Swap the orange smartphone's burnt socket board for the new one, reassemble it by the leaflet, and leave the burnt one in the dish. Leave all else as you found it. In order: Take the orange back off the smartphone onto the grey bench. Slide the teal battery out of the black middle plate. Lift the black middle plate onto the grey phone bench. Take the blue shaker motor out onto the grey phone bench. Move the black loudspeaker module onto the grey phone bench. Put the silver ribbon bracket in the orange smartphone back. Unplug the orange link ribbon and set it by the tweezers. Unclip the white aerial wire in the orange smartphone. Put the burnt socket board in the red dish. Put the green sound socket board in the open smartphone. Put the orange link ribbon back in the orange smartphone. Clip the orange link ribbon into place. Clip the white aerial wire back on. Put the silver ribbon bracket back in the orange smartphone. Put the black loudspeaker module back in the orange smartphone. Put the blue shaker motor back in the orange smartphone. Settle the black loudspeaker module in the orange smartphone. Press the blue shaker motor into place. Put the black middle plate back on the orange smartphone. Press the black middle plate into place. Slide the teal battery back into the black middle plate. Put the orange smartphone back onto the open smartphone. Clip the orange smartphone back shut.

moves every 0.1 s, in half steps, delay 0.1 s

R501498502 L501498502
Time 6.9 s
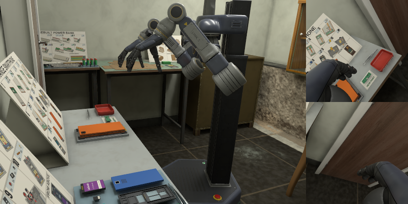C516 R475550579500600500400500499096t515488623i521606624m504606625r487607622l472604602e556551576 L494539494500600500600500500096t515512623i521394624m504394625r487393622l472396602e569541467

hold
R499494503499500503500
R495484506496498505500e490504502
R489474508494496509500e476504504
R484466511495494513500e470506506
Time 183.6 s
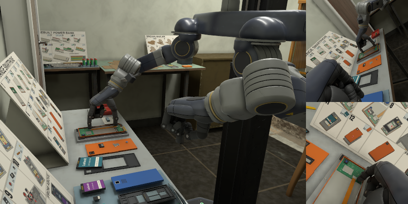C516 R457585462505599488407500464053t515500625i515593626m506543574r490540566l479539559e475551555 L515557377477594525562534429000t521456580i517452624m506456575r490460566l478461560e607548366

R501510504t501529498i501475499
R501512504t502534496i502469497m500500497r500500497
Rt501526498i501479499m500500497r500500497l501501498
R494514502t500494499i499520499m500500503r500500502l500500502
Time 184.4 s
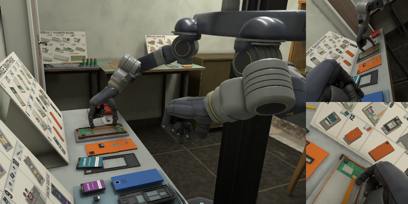C516 R457585462505599488407500464045t515504624i515583626m506543573r490540565l478539558e475551555 L515557377477594525562534429000t521456580i517452624m506456575r490460566l478461560e606548366

Ri499519498
Rt500497500i499520498
Ri499521497
Rt500501500i499521496
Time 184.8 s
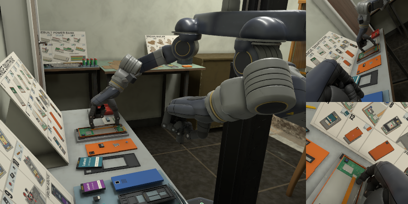C516 R458585462504599488407499464053t515496624i515585626m506543575r490540566l478539559e475552555 L516557378477594525562534429000t521456580i517452624m506456575r490460566l478461560e606548366

R498502501500500500500t500502501i499522496
Rt500503501i499524496
Rt501503501i500523495
R493502500
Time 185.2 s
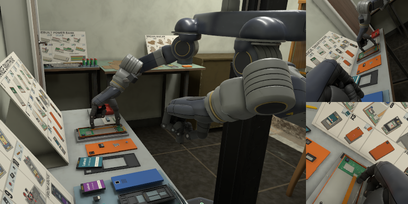C516 R459585462504599488407499463053t514497624i515588626m506543575r490540566l478539559e475552555 L515557377477594525562534429000t521456580i517452624m506456575r490460566l478461560e606548366

Rt501502500i501524493
R498500501500500500500i501524492
Rt501502500i501525491
R494500499i501522490
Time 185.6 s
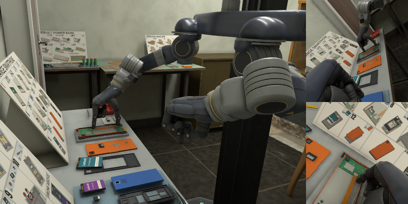C516 R460585463505599489407500463051t515500625i515591628m506543575r490540566l478539559e475552555 L516557378477594525562534429000t521456580i517452624m506456575r490460566l478461560e606548366

Ri501518491
Ri501515491
R494502499t499500500i500498500
R494502499i500488505
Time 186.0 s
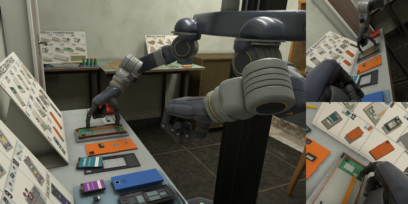C516 R459585462505599489407500463061t515500624i516607620m506543575r490540566l478539559e475552555 L515557377477594525562534429000t521456580i517452624m506456575r490460566l478461560e606548366

R496500501t500503500i500487506
Ri500491503
Rt500504500
hold
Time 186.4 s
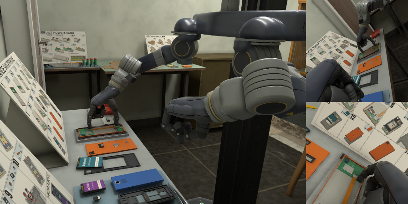C516 R458585462505599489407500463054t515499624i515594625m506543575r490540566l478539559e475552555 L515557377477594525562534429000t521456580i517452624m506456575r490460566l478461560e607548366

hold
Rt500503500
hold
hold
hold
hold
Rt501503501
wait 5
Rt501502500
hold
hold
R500502500498502501500
hold
hold
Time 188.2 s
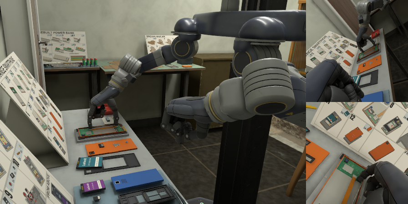C516 R458585462504599488407500464052t515501624i515593625m506543575r490540566l478539559e475552555 L515557377477594525562534429000t521456580i517452624m506456575r490460566l478461560e607548366

hold
hold
Rt501503501
hold
Rt502503501
R501502502
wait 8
Rt502503500
hold
hold
hold
hold
Ri499500501
Rt503503500
hold
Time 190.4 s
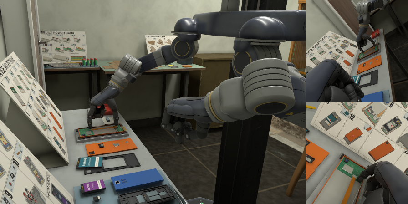C516 R458585462504599488407500464052t515501624i515593625m506543575r490540566l478539559e475552555 L515557377477594525562534429000t521456580i517452624m506456575r490460566l478461560e607548366

hold
Rt502502500
hold
Ri499501499
R501496502t502502501
R501488502i500501499
R501480502
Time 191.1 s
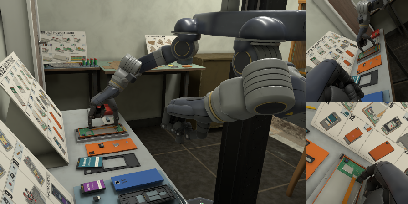C516 R458585462504599488407500464052t516501624i515593625m506543575r490540566l478539559e475552555 L515557377477594525562534429000t521456580i517452624m506456575r490460566l478461560e607548366

R501474502t499499500
R501478502
R501488502
Rt499499500
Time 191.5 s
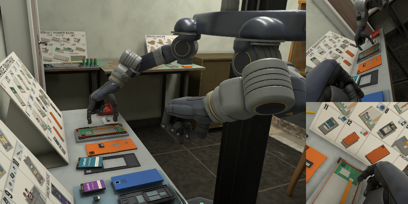C516 R457580462504599488407499464051t516502625i515593625m506543575r490540566l478539559e474550554 L515557377477594525562534429000t521456580i517452624m506456575r490460566l478461560e607548366

hold
hold
hold
hold
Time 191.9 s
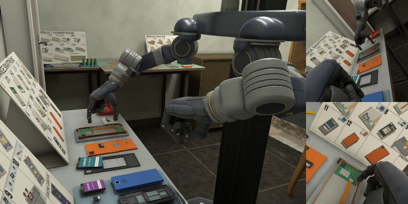C516 R457580462504599488407499464052t515501625i515593625m506543575r490540566l478539559e474550554 L515557377477594525562534429000t521456580i517452624m506456575r490460566l478461560e607548366

hold
R501506502
R501512502500502500500
R499512503500504500500
R498512501500504500500e498498497
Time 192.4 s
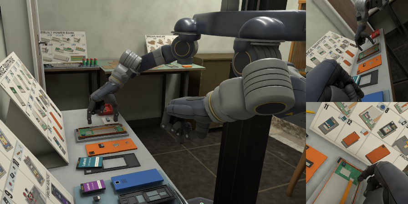C516 R457581462504599488407499464052t515501625i515593625m506543575r490540566l478539559e474551554 L515557377477594525562534429000t521456580i517452624m506456575r490460566l478461560e607548366

R500510500500504500500e498498497
R501506502
R502504503
hold
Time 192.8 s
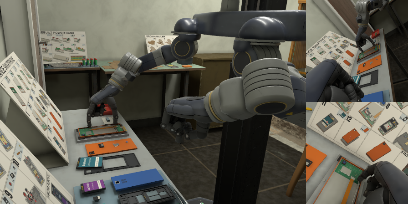C516 R457583462504599488406500467052t515501625i515593625m506543575r490540566l478539559e474551554 L515557377477594525562534429000t521456580i517452624m506456575r490460566l478461560e607548366

hold
R501500502
R501502502
R501502502
R501502502
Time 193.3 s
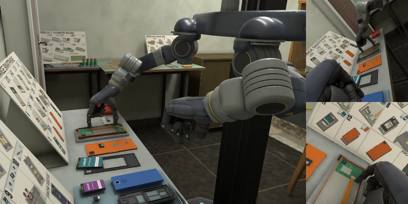C516 R457584462504599488406500467052t515501625i515593625m506543575r490540566l478539559e475551554 L515557377477594525562534429000t521456580i517452624m506456575r490460566l478461560e607548366

R501502502500498500500
R501502502500496500500i500499501
R501504502500496500500
R501504502500496500500
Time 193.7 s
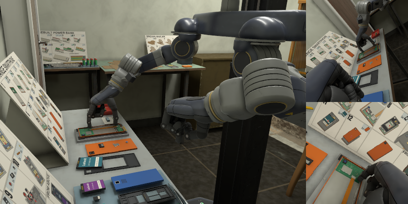C516 R457584462504599488406500466052t515501625i515594625m506543575r490540566l478539559e475551554 L515557377477594525562534429000t521456580i517452624m506456575r490460566l478461560e607548366

R501506502500496500500t499500499
R499508503
R502510503502500499500
R502510503t499500500
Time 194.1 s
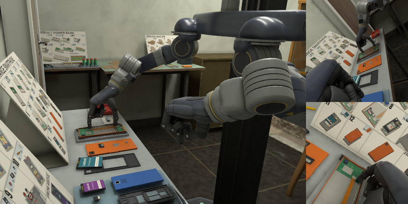C516 R457584462504599488407499463053t515500624i515593626m506543575r490540566l478539559e475551555 L515557377477594525562534429000t521456580i517452624m506456575r490460566l478461560e607548366

hold
Ri500498500
hold
Rt499501501
R502510503
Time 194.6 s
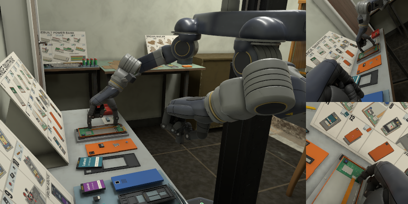C516 R457585462504599488407499464053t515500624i515593626m506543575r490540566l478539559e475551555 L515557377477594525562534429000t521456580i517452624m506456575r490460566l478461560e606548366

R502512503i500499500
R502514503
R502514503
R502516503t499502500
hold
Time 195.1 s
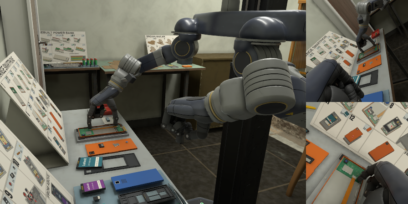C516 R457585462504599488407500464053t515500624i515593625m506543575r490540566l478539559e475552555 L515557377477594525562534429000t521456580i517452624m506456575r490460566l478461560e606548366

hold
R502508503i501499500
R502500503
R502490503
R502484503
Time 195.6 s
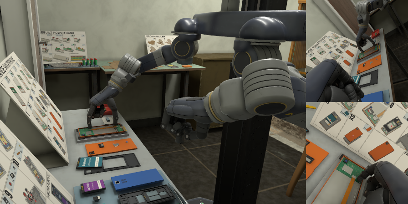C516 R457584462505599489407500464052t515501624i516593625m506543575r490540566l478539559e475551555 L515557377477594525562534429000t521456580i517452624m506456575r490460566l478461560e606548366

R503486501i499500500
Rt501499500
hold
hold
R504490495500496500500t501504498i500492492
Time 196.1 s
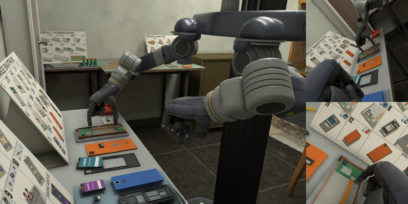C516 R457582462504599489407500464052t515501624i515593625m506543575r490540566l478539559e474551554 L515557377477594525562534429000t521456580i517452624m506456575r490460566l478461560e607548366

R508484487500490500500t501510491i501487484
R512486479499470503500t500513484i501487483e493482500
R515492473501448504500t500510484i501490489e496480512
R518498466501438504500t500510489i501490496e496484508
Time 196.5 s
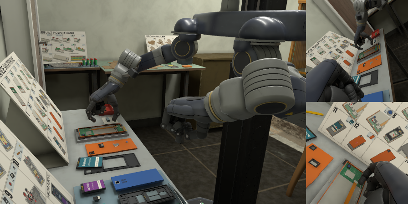C516 R459580459505599490412499453035t516511617i516579611m506543575r490540566l478539559e473548554 L515557377477594525562534429000t521456580i517452624m506456575r490460566l478461560e607548366

R520500462499436503500t501511496i501489500
R520498459501434502500t501510499i500495500
R522498458501434502500t501507500i500496500
R522498458499436503500t500499499i501497498m500500499
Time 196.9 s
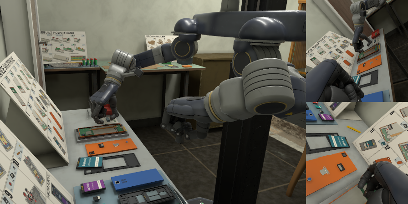C516 R463580451507600494444499417017t516523607i517568608m506543575r490540566l478539559e471545553 L515557377477594525562534429000t521456580i517452624m506456575r490460566l478461560e607548366

R522498458499436503500t500506497i502489495m500500497r500500498l501500499e484490463
R522500458499436503500t500501500i500499500m500501500r499500500l500500501e482490454
R520500459499436503500m500500501r500500501e484496445
R518504463501436504500t501499501e487502443
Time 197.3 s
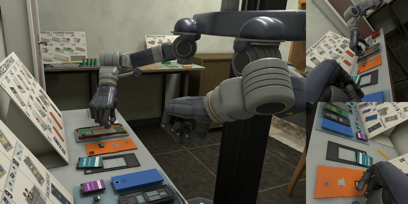C516 R467580442507600498484499401010t517527605i518562605m506543573r490540565l479539559e467542545 L515557377477594525562534429000t521456580i517452624m506456575r490460566l478461560e607548366

R519510467501438504500e491504441
R516524474499456503500e497510453
R512536482498476501500
R507536493498490501500
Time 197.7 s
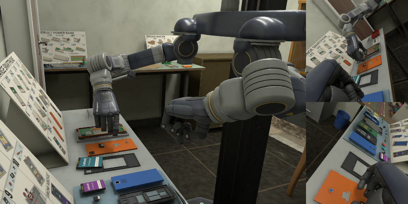C516 R471583433505600501532499405012t518527606i517566607m506543574r490540566l478539560e465543532 L515557377477594525562534429000t521456580i517452624m506456575r490460566l478461560e607548366

R503528501
R499514503500500500500
hold
hold
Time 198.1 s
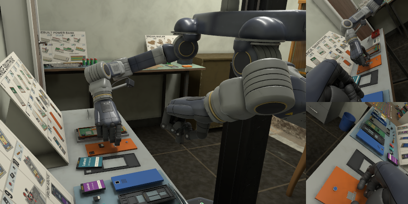C516 R472589432505600501536499407012t518527606i517566607m506543574r490540566l478539560e466546531 L515557377477594525562534429000t521456580i517452624m506456575r490460566l478461560e607548366

hold
R501504502500490500500
R500510500500480500500
R500510500500484500500
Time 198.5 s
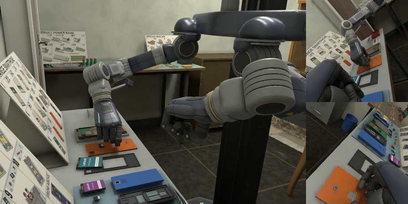C516 R472590432505600502541499409012t518527606i517566607m506543574r490540566l478539560e466547530 L515557377477594525562534429000t521456580i517452624m506456575r490460566l478461560e607548366

R501508502
R499506503498498501500
R499506503
hold
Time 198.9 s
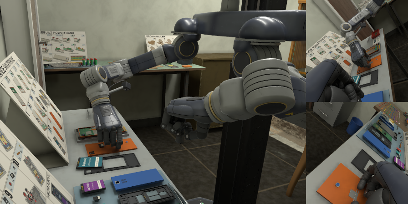C516 R472592431505600501546499411012t518527606i517566607m506543574r490540566l478539560e467548528 L515557377477594525562534429000t521456580i517452624m506456575r490460566l478461560e607548366

hold
Rt500504501i500496501
hold
Rt500504500i501495500
Rt500502500
Rt500501499m500500499r500500499l501500499
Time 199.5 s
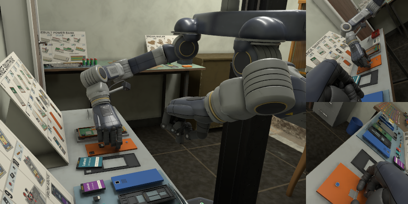C516 R472592431505600501546499411009t518529607i518563608m506543574r490540566l478539560e467548528 L515557377477594525562534429000t521456580i517452624m506456575r490460566l478461560e607548366

Rt500502498i500496498m500500497r500500497l501500497
hold
Rt500504498i500495498m500500497r500500497
Rm500500497r500500497l500500498
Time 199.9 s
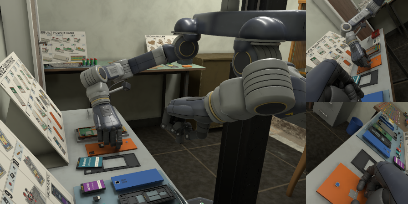C516 R472592431505600501546499411009t518530606i518563608m507543572r490540564l479539558e467548528 L515557377477594525562534429000t521456580i517452624m506456575r490460566l478461560e607548366

R501498502
R501494502m500500497r500500497l500500498
R501490502i501495498m500500497l500501498
R502486503
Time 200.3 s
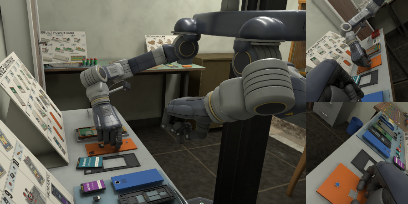C516 R472591431505600501546499411009t518530607i518563608m507543569r490540561l479540556e467548528 L515557377477594525562534429000t521456580i517452624m506456575r490460566l478461560e607548366

R502490503m500501498r499501498l500501498
hold
R501498502
Rm500500499r500502499
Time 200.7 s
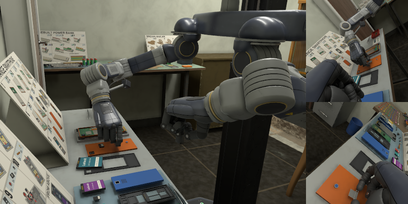C516 R472590431505600501546499411009t518530607i518563608m507544566r490540559l478541554e467547528 L515557377477594525562534429000t521456580i517452624m506456575r490460566l478461560e607548366

R501496502
R501484504e494486499
R500474510
R498472528500504500500
R494474551501508502500
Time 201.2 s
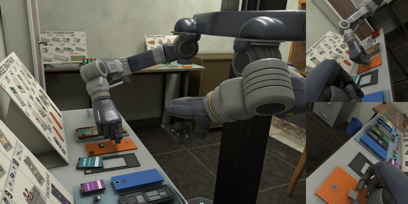C516 R472587432505600501546499411009t518530607i518563608m507544565r490542558l478541553e466545529 L515557377477594525562534429000t521456580i517452624m506456575r490460566l478461560e607548366

R489484576501510502500
R488494591500512500500e520506588
R487500594500512500500e527508588
R489504586501512502500e530508579
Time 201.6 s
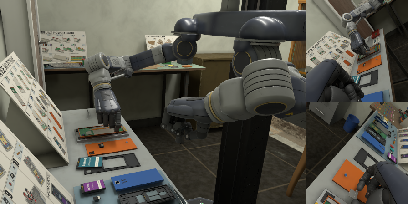C516 R469583447504600501539500408009t518530607i518563608m507544565r490542558l478541553e468545544 L515557377477594525562534429000t521456580i517452624m506456575r490460566l478461560e607548366

R493512563501508502500
R496520539502504499500
R498520518
R499516506
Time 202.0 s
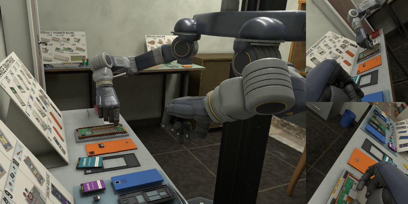C516 R467586461504600501533500406009t518530607i518563608m507544565r490542558l478541553e474548557 L515557377477594525562534429000t521456580i517452624m506456575r490460566l478461560e607548366

R501510502
hold
hold
hold
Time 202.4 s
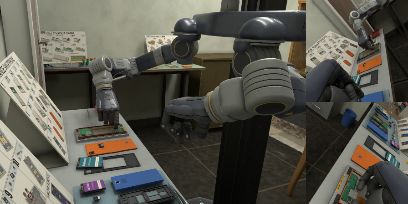C516 R467588462504600502533500406009t518530607i518563608m507544565r490542558l478541553e475549557 L515557377477594525562534429000t521456580i517452624m506456575r490460566l478461560e607548366

hold
R501500502497500499500
R501502502
R501502502499500498500
hold
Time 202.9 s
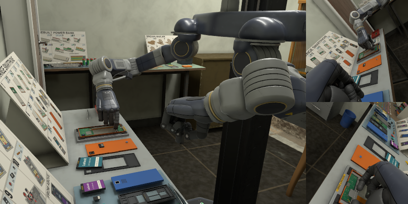C516 R467588462504600501533499406009t518530607i518563608m507544565r490542558l478541553e476550558 L515557377477594525562534429000t521456580i517452624m506456575r490460566l478461560e607548366

R501502502
hold
R501500502
hold
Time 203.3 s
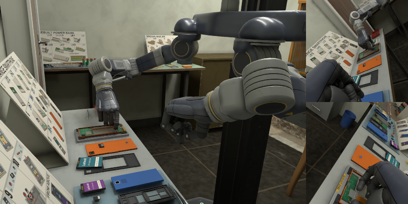C516 R467589462505600501533499406009t518530607i518563608m507544565r490542558l478541553e476550558 L515557377477594525562534429000t521456580i517452624m506456575r490460566l478461560e607548366

hold
Rt500502499i500497499
Rt500500499i500499500
Rt500498500i500502500
R501498502
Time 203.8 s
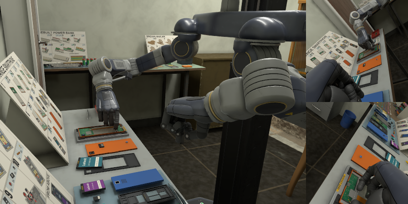C516 R467589462505600501533499406009t518530607i518563608m507544565r490542558l478541553e476550557 L515557377477594525562534429000t521456580i517452624m506456575r490460566l478461560e607548366

R501496502
R501492502
R503490501t500501500m500500502r500499502l500499501
R503488501m500499505r500499504l500500503
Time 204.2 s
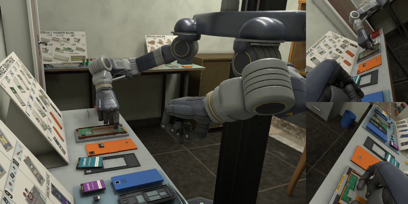C516 R467588462505600501533499406012t518528607i518565608m507544565r490542558l478541553e476550557 L515557377477594525562534429000t521456580i517452624m506456575r490460566l478461560e607548366

R501490502m500500506r500499505
Rm500500506l500500503
Rm500500504
Rm500500503r500500502l500500502
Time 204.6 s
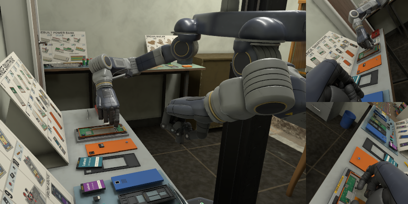C516 R467586462505600501533499406011t518529607i518565608m507544572r490541563l478540556e475549557 L515557377477594525562534429000t521456580i517452624m506456575r490460566l478461560e607548366

Rr500500502
R501496497500502500500t500501499i500498499r500499503l501499502
R498488487500508500500t500504498i500496498m500500498r500499500l501499500
R497486478499524498500t500501500i500499500m499500500r500499501l501499501e493488493
R497492471501548497500t500503499i500498499m500500499r500500499l501500500e496492498
